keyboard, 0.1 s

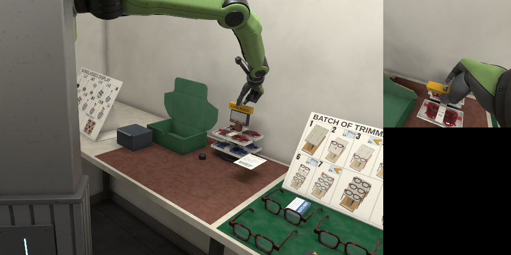R 232 329 1259, -39 88 26, 68 8 72, 21, tips 15 22 125, 15 72 126, 6 44 74, -10 40 66. Base. Camera 578, 2 34 94, 100 -7 0

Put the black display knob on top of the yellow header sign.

> a1 r7 s2
